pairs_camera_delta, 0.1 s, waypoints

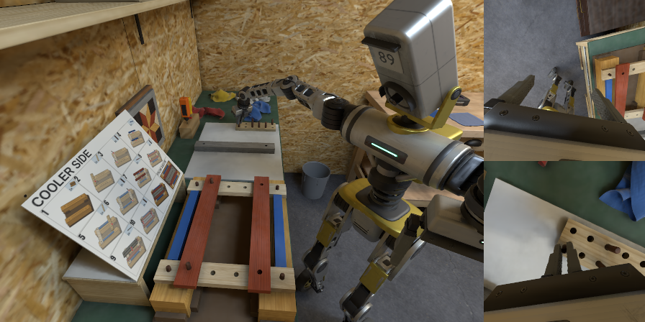R -17 -234 1442, -18 58 79, 83 -34 44, 11. L 293 167 352, 2 80 60, -86 -30 42, 110. Base. Camera 737, -1 -80 -60

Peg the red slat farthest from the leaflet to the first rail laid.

R: position x=-1 y=-19 z=-15 rotation rx=-0.4 ry=+0.2 rz=-0.3 grip=-10 | L: position x=+0 y=+0 z=+0 | base forward=+0 left=+0 turn_left=+0.0
